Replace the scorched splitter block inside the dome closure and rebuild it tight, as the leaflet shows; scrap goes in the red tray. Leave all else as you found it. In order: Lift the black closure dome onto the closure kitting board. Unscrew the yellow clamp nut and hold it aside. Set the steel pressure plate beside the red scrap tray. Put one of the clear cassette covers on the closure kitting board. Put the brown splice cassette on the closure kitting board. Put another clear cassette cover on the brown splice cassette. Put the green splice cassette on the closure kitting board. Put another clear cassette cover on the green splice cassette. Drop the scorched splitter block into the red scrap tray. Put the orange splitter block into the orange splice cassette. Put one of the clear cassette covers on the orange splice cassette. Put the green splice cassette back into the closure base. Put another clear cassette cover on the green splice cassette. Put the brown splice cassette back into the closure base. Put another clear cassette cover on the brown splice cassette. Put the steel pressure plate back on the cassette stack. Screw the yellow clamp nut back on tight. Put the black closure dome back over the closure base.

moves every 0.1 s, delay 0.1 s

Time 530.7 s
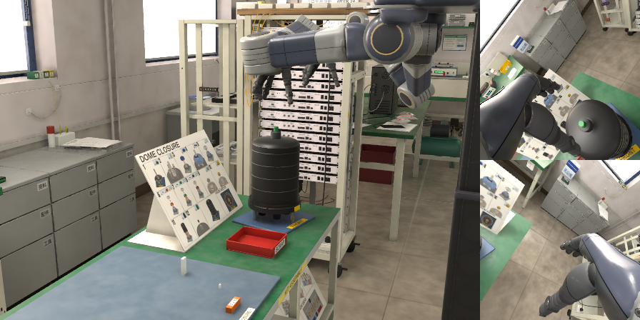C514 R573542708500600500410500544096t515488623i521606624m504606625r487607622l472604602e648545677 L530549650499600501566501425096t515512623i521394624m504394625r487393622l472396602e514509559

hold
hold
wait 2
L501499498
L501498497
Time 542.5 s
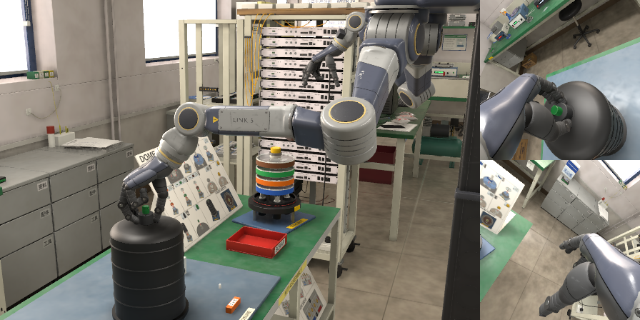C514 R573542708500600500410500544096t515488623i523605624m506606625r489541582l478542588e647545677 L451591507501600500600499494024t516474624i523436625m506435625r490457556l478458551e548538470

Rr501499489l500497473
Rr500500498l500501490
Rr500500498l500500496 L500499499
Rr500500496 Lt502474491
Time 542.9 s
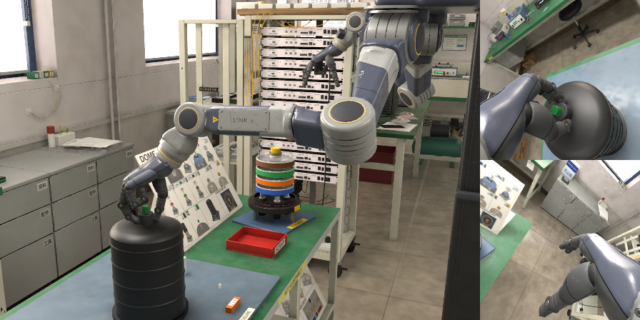C514 R573542708500600500410500544096t515488623i523606624m506606625r490540569l479539561e647545677 L451591507501600500600499494024t516474624i523435625m506435625r490457556l478458551e547538470

Rr500500498l500500499
Rr500500499
hold
L501498500
hold
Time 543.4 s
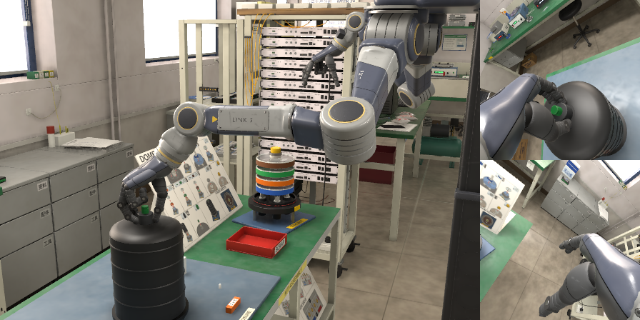C514 R573542708500600500410500544096t515488623i523606624m506606625r490540566l478539560e647545677 L451591507501600500600499494024t515474624i523435625m506435625r490457556l478458551e547538470

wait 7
Rt500505501i500491501m500494500 L501499500t501483495i499509497m500507497
Rt500512501i500485501m500488500 Lt500496499i500502499m500502499
Rt500512501i500487500m500488500 Lt500501500i500499500m500499500
Rt500513500i501489500m500488500 Lt500502500i500497500m500498500
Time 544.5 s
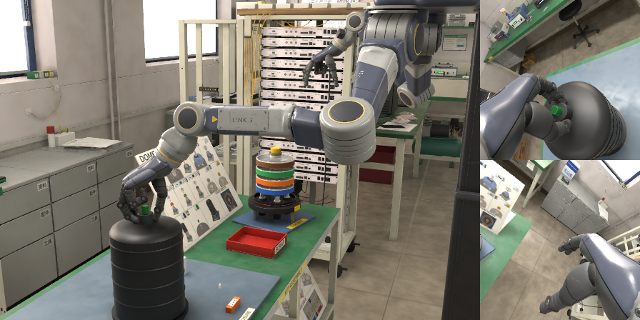C514 R573542708500600500410500544084t515497624i523593625m506597625r490540566l478539560e647545677 L451591507501600500600499494026t515475624i524435625m506434625r490457556l478458551e547538470

Rt500512500i501488500m500488500 Lt501502500i499496500m500497500
Rt500512500i500488500m500488500 Lt501504500i500494500m500495500r500500501l500500501
Rt500512500i500490500m501488500 Lt501508500i500490500m500491500r500503503l501502503
Rt500509500i500495500m501495500 Lt500507500r500502506l500501503
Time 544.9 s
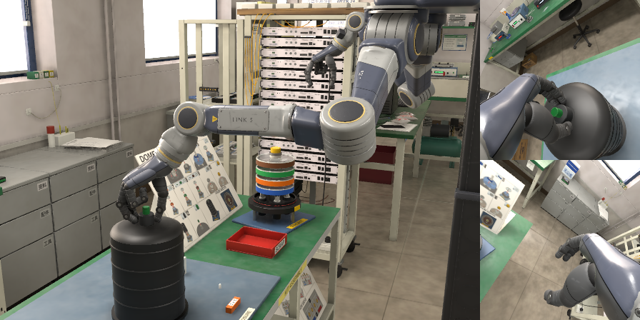C514 R573542708500600500410500544054t515512624i524578625m506582625r490540566l478539560e647545677 L451590507501600500600499494035t515480624i523429625m506429625r490457557l478458552e547538470

Rt500503500i500497500m500495500 Lt500503500r500500504l501502505
Rt500502500m500496500 Li500499500m501498500r500500503l500501503
Rt500504499i500496499m500496499r500500499l501500499 Lt500499500r500500502l500500503
Rt499500500i499500500m500499500l501500500 Lr500500502l500500502
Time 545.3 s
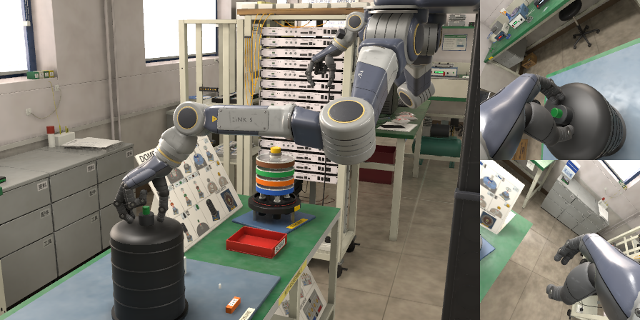C514 R573542708500600500410500544042t515518624i524574625m506575625r490540566l478539560e647545677 L451590507501600500600499494047t515484624i524423625m506423625r490459562l478461556e547538470

R500498498500501500500t500501500i500501500 L501498499r500500502
R497492495500505500500 L501495499r500500502l501500501
R493490489500510500500 L501489499l501500501
R486501478500512500500 L501481500r500501501
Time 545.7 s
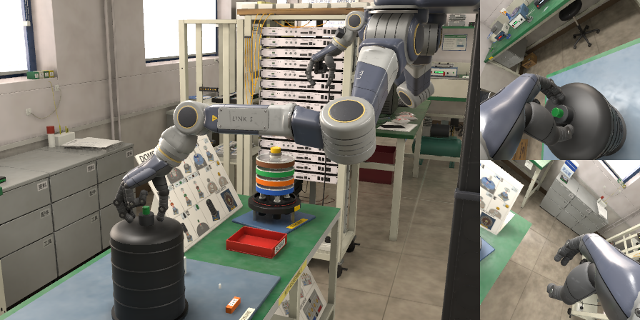C514 R572540706500600500413500549040t515519624i524574625m506575625r490540566l479539560e646544679 L451589507501600500600499494046t515484624i524423625m507423625r490459565l479461558e547537470

R480513469500513500500 L501475500500502500500r500501501
R476519465500514500500 L501472500501509500500l500500501
R475521463500515500500e478510496 L503473502501515499500
R475522462500516500500e474508497 L507478507501517499500
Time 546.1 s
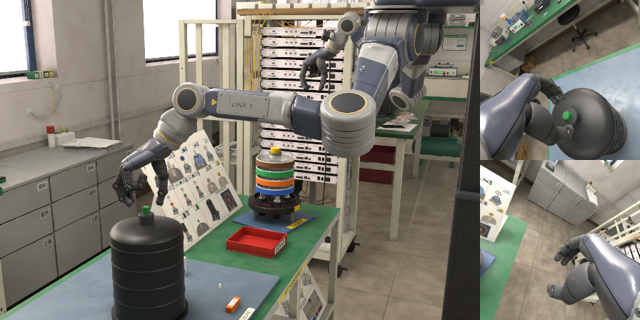C514 R562546693500600499425501566040t515519624i524574625m506575625r490540566l479539560e637549677 L451578507501600501599499485046t515484624i524423625m507423625r490460566l479461559e546532467

R475521462500516500500 L512485513501518498500
R474521462500515500500 L517491521501518498500e500495497
R474522463500515500500 L521495526502517499500e501497498
R475522463500515500500 L522496526502517499500
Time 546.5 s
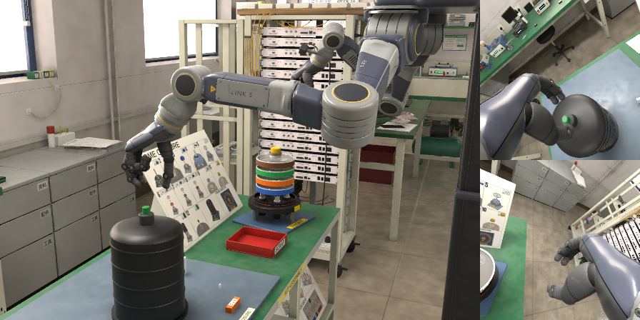C514 R550556676500600500443500582040t515519624i524574625m506575625r490540566l479539560e622552675 L457573515504600501591497459046t515484624i524423625m507423625r490460566l479461560e547530466

R475521462500515501500e461494498 L521497525501517498500
R475520464500515501500e460467518 L520498525501517498500
R477520467500514500500e456452523 L520498525501516499500
R479521469500515500500e452457509 L520498525502516499500
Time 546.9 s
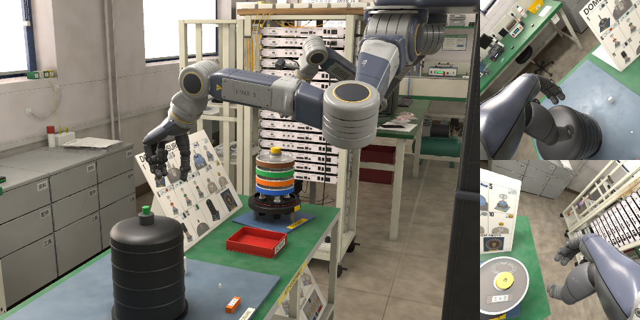C514 R538565660500600501463499593040t515519624i524574625m506575625r490540566l479539560e604541679 L466572526506600501578496437046t515484624i524423625m507423625r490460566l479461560e547530466

R480521471499515500500e455471495 L521498525502517498500
R487521479499512501500e469485491 L521498525501518499500
R494520489500508501500e484494494 L521498526501518499500
R499512497500504500500e494497498 L522497527501517498500
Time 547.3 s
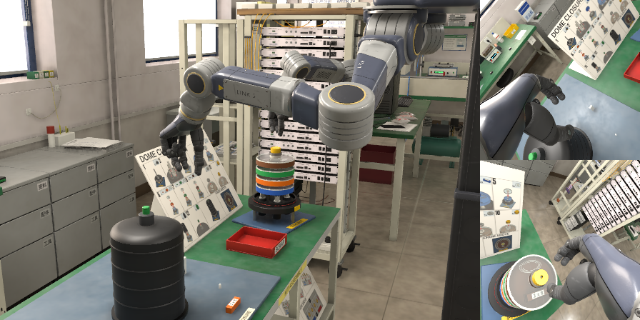C514 R530575649500600501482499598040t515519624i524574625m506575625r490540566l479539560e589532677 L474571537508600501558496419046t515484624i524423625m507423625r490460566l479461560e544531468

R502503500499502500500 L522497527501517498500
L522497527501517499500
L521497526502517499500
L520498525502517499500
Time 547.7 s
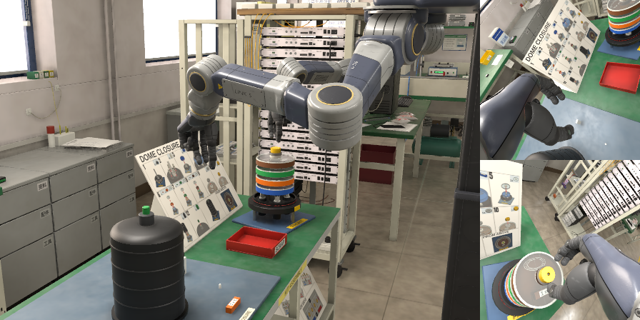C514 R530577648500600500485500599040t515519624i524574625m506575625r490540566l479539560e589532676 L484570549510599500534497406046t515484624i524423625m507423625r490460566l479461560e540532471

L521498525501517499500e484498512
L521498526501518498500e483496512
L521498526501518498500
L521498526501517499500
